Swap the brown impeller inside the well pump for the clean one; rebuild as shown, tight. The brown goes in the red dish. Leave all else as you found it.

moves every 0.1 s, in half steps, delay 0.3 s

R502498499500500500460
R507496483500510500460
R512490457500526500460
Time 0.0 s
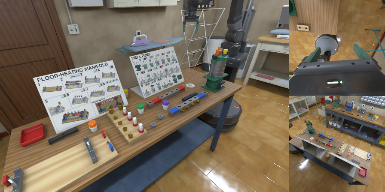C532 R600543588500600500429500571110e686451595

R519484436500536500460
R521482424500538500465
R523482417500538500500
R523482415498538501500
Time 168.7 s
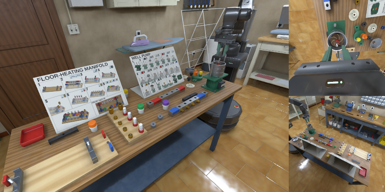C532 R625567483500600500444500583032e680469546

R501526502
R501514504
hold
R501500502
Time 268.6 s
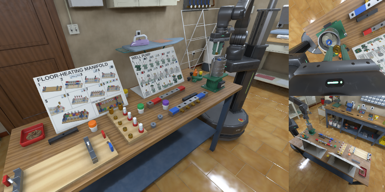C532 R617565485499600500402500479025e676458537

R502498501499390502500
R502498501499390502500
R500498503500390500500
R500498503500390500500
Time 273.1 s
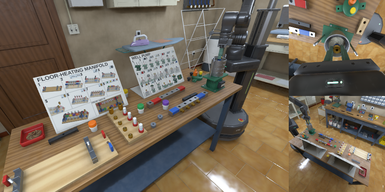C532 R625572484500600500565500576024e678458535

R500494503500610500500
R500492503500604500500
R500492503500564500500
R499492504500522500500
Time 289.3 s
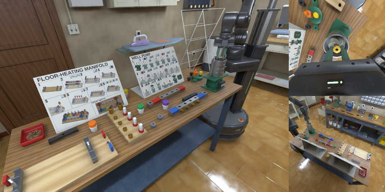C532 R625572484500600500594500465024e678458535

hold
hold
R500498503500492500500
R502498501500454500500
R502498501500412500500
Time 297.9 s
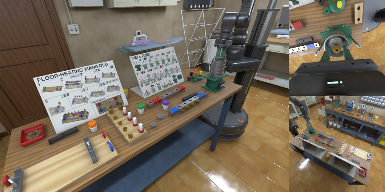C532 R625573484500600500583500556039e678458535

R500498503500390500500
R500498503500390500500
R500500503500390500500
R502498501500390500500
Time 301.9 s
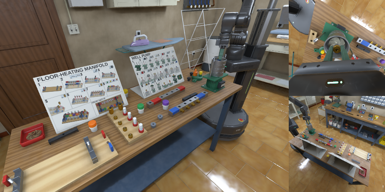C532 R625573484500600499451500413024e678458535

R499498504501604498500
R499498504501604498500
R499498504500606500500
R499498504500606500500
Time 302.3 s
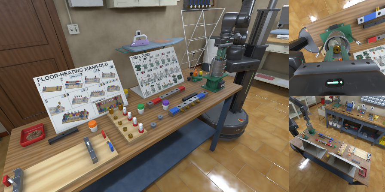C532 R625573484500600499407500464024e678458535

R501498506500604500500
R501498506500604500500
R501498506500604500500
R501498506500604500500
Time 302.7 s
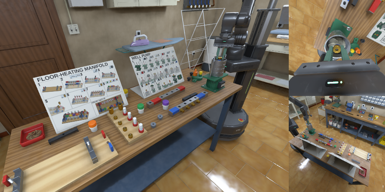C532 R625573484500600500413500548024e678458535

R499498504500606500500
R499498504500606500500
R499498504500604500500
R499498504500604500500
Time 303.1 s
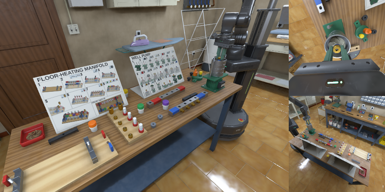C532 R625573484500600500471500596024e678458535

R499498504500604500500
R499498504500604500500
R502498504500608500500
R503498502500584500500
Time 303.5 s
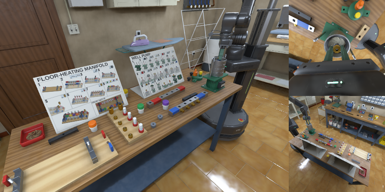C532 R625573484500600500547500588025e678458535

R502498501500542500500
R500500503
hold
hold
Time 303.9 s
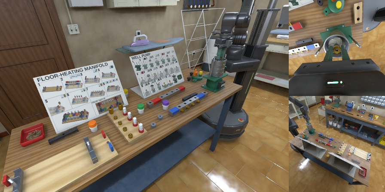C532 R625573484500600501591500543025e678458535

R500500503500542500500
R500500503500578500500
R500500503500562500500
hold
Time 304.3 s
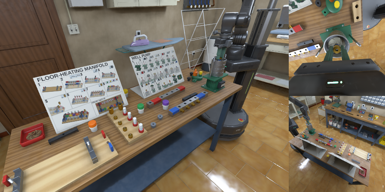C532 R625573484500600501593500537024e678458535

hold
hold
R499498502499502502513
hold
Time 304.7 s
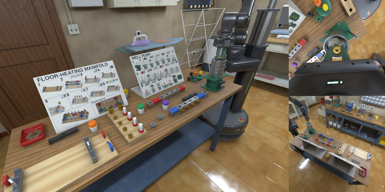C532 R625573484500600501600500505026e678458535

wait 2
R500498503500502500500
hold
R502484501
R500458503
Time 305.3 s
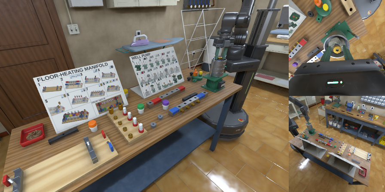C532 R624573484500600500600500504039e678458535

R495444516500494500540
R487446538500480500540
R476460562500472500540
R467476583500470500540
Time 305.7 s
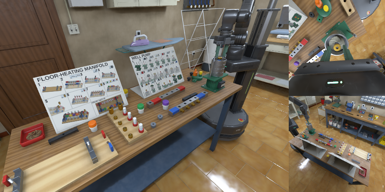C532 R624567484500600500600500504039e679457537

R470490573500450500540
R485496536500418500536
R498498509500398500500
R502500501500390500500
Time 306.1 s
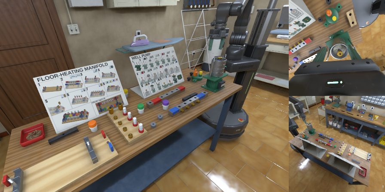C532 R619560498500600500597500526079e681454546

R500500503500390500500
R500500503500390500500
R502498501500390500500
R502498501500390500500
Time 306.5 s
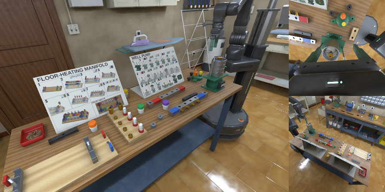C532 R618560501500600500552500586107e681453548

R493514520500406500500
R479540552500438500500
R472566567499462502500
R477582560499468502500
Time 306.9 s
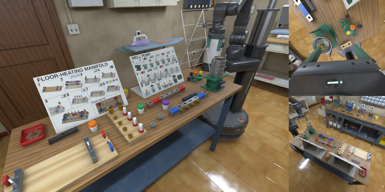C532 R617560501500600500473500596107e681453548

R481592548502470501500
R483596542502470501500
R484594541500470500500
R486588539500470500500
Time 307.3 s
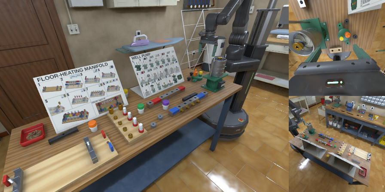C532 R612576513500600500444501583107e675455547

R488572533499468502500
R492552524499468502500
R496530515502476501500
R500512507502490501500
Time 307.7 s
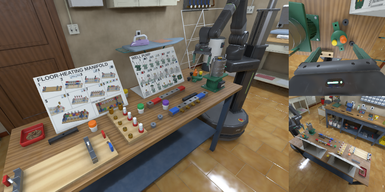C532 R608596522501600500427500568107e662462541

hold
hold
hold
hold
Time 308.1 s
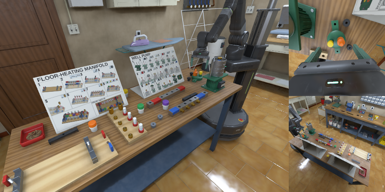C532 R607602524500600500418500557107e656465539

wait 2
R503518500
R503538500
R503548500
R502548501
R502548501
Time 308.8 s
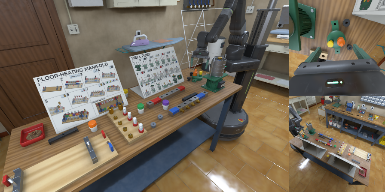C532 R608603524500600500418500557107e655466538

R502548501
R502548501
R502546501
R502538501
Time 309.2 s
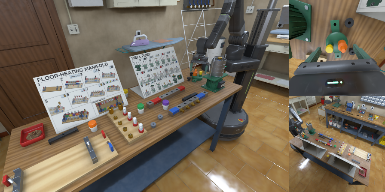C532 R608614524500600500418500557107e648472533

R502528501
R502516501
R502506501
hold
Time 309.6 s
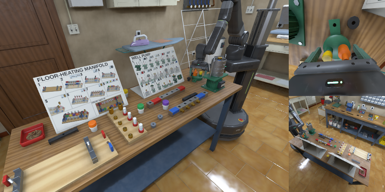C532 R608623524500600500418500557107e642479528

R500500503500500500460
R500500503500500500460
R502500501500500500460
hold
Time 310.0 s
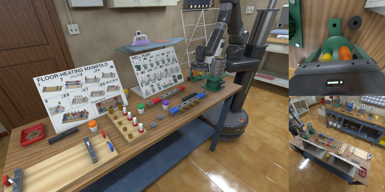C532 R608626524500600500418500557107e640481527

R502498501500500500460
R502498501499500502490
R502494501499500502490
R502468501500500500490
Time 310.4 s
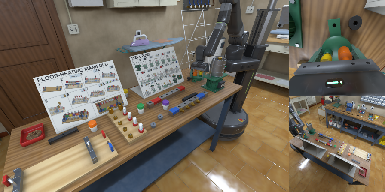C532 R608627524500600500418500557089e640481527

R502436497
R504406491500506500500
R508388486500512500500
R508380483499512502500
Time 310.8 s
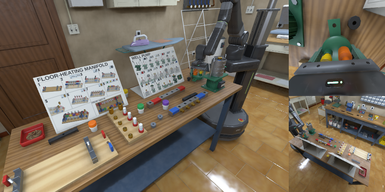C532 R608623524500600500418500557090e641480528

R509382482499512502500
R509384482500514500500
R509386482500514500500
R510388473498514499500
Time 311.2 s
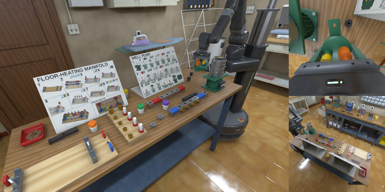C532 R609600520500600500423500563090e656466537

R516392462498514499500
R525406444500512500500
R534424425500512500500
R537446410500514500500
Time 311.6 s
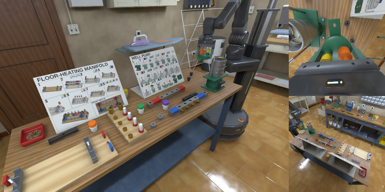C532 R611576515500600500430500571090e671456546

R539466404499514502500
R539486412499512502500
R534498425498512499500
R522512451498508499500
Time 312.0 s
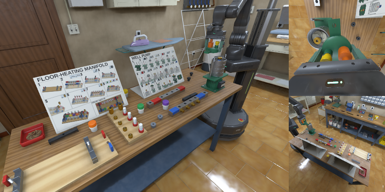C532 R618563498500600501438499578090e680454546

R510520477
R504516495
hold
hold
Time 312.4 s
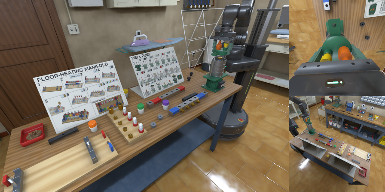C532 R624564485500600501443500582090e681456540

hold
R502496501
R502500504
R502508504
R500512503
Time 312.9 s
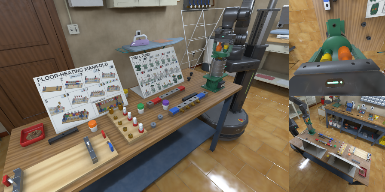C532 R625566484500600500443500582090e680456538

R502506501
hold
hold
R502502501
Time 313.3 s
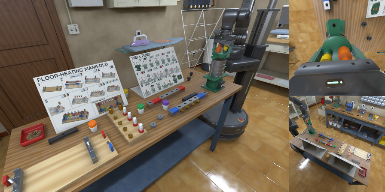C532 R625568484500600500443500582090e680457537

R502498501
hold
R500498500
hold
R502498501500498500500
hold
R503492502499498502500
R502492504
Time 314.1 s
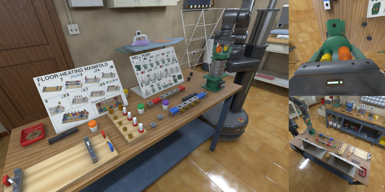C532 R625569484500600500443500582090e679457537

hold
R501494506
R501494506500502500500
hold
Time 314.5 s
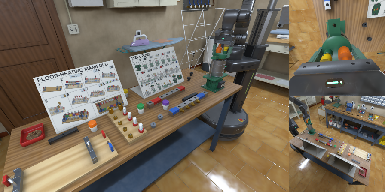C532 R625569484500600500442500582090e680457537

R499494504500502500500
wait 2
R498494503
hold
R498494503502500501500
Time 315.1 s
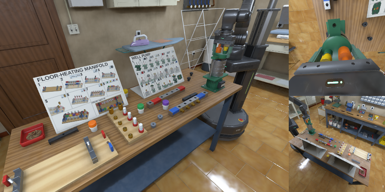C532 R625569484500600499443501582090e680457537

R500494503
hold
hold
R500496503
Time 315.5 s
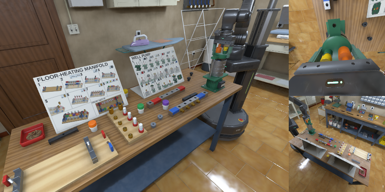C532 R625569484500600500443500582090e680457537

R500500503
hold
hold
hold
R500502503
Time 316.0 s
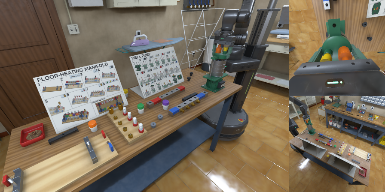C532 R625569484500600500443500582090e679457537

R500510503
R502512504
R502508504
hold
R500502503
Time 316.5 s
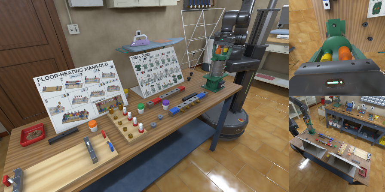C532 R625571484500600500443500582090e679458536

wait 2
R500500503
R500498503
hold
R500498500
R502498501500498500500
hold
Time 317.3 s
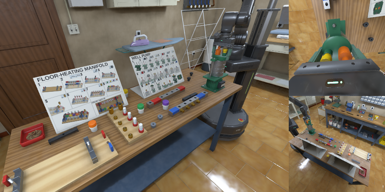C532 R625572484500600500443500582090e678458535

R502498501500498500500
R503498502
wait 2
R504498505
R504498505502502501500
R501498506
R499498504502502501500
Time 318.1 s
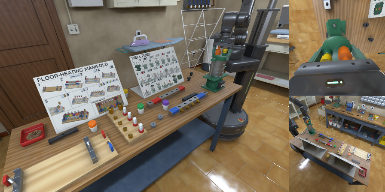C532 R625572484500600499442501582090e678458535

hold
R498498503502502501500
hold
R499498502500500500500
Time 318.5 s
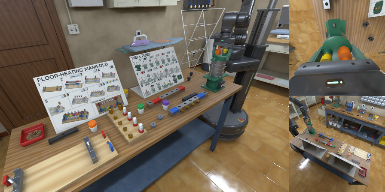C532 R625572484500600500444500583090e679458535

hold
hold
R500498503502498501500
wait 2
R499498502
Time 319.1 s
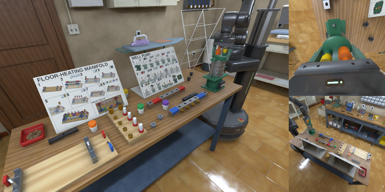C532 R625572484500600499443501582090e678458535

R498498499
hold
R501498498500498500500
R503498500
R504498501
